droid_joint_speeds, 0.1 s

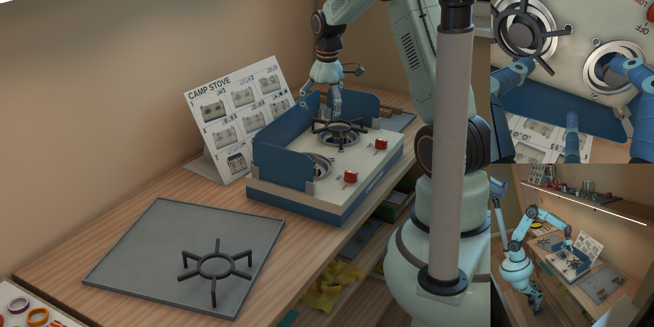R joints 34 24 98 3 52 -120, 420 -279 1041, 1 -2 -100, 9 100 -1, 98, tips 0 -57 146, 50 29 147, -49 28 147. Torso joints 309. Base. Camera -254 1073 1714, 51 -71 -49, -83 -56 -4

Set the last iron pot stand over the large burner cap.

[-0.38, -0.36, 0.31, -0.06, 0.06, 0.76, 0.31, 0.000, 0.000, 0.000, 0.000, 0.000, 0.000, 0.000, 0.000, 0.000, 0.000, 0.000, 0.000, 0.00]
